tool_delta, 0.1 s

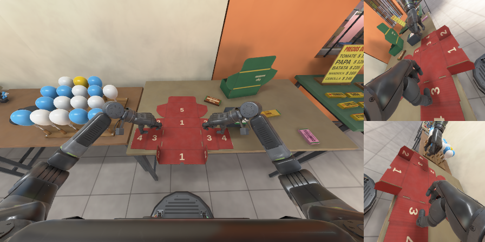R 161 541 363, -9 100 2, -96 -9 26, 26, tips 16 19 107, 16 75 108, 6 43 74, -9 40 66, -22 39 59. L -158 540 363, 9 100 2, -96 10 -26, 25, tips 17 -19 107, 16 -75 108, 6 -44 74, -10 -40 66, -22 -39 60. Base. Head 0 50. Camera 632, 0 78 63, 100 0 0

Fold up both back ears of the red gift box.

R452500520500500500501t500500500i500500500m500500500r500500500l500500500 L451500520499500500501t499501501i500500500m500500500r500500500l500500500 B500500500 E500499
